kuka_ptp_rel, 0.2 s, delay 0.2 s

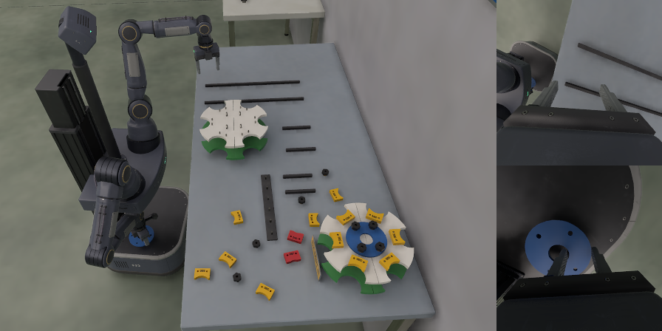R joints 97 113 1 114 -2 -67 -138, 56 -160 297, 0 0 -100, 67 -75 0, 46. L joints 19 0 8 85 -20 91 -80, 364 387 972, 0 0 -100, 92 39 0, 81. Torso joints 324. Base. Camera 699 -1181 2036, -7 67 -74, 100 8 -1

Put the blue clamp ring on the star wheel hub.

R: PTP_REL {A1 0.41, A2 -8.41, A3 1.97, A4 2.08, A5 2.18, A6 6.31, A7 0.52}
R: GRIP(33.5)
